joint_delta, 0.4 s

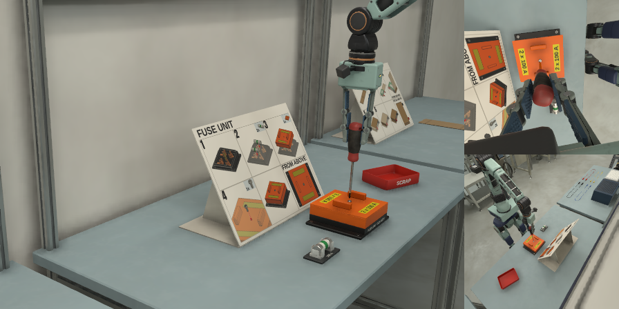R joints 27 17 20 111 -6 53 77, 452 -66 239, -1 2 -100, -99 -15 1, 32. Torso joints 443. Base. Camera -148 1289 610, 56 -78 -29, -81 -59 2

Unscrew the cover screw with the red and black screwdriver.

R447502433513526471817468 B500500500
